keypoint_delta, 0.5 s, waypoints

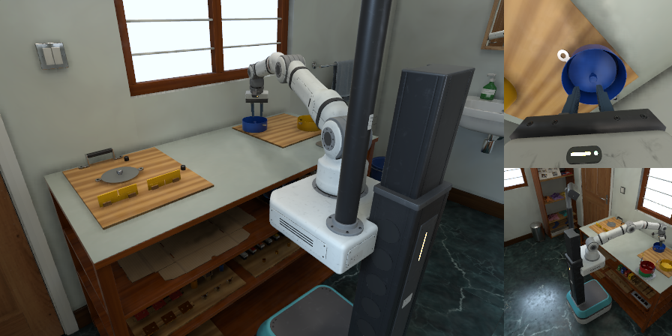R 22 454 1582, 1 99 17, -100 1 5, 31. Base. Camera 541, 0 43 90, 100 1 0

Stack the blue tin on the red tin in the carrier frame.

R556503508474500507508499492 B500500500
